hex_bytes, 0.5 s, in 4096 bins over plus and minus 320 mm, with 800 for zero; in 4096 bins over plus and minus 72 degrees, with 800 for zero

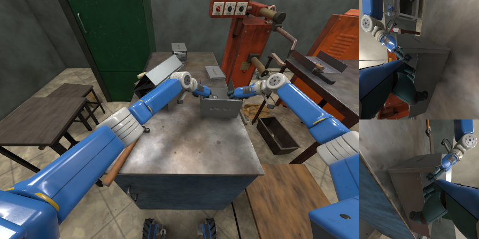R 309 465 617, 5 77 64, -100 -1 9, 28, tips 15 26 124, 21 68 125, 4 69 125. L 118 465 633, 5 77 64, -100 0 8, 24, tips 15 -28 123, 21 -65 124, 4 -69 124. Base. Head 0 46. Camera 1223, 0 72 69, 100 0 0

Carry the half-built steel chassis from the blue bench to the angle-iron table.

80180681E7FC8047EEAEB8017E88058008208057FE8118047FF80281F800800800AF78008038017FC7F47FF8007FC803800800800800800
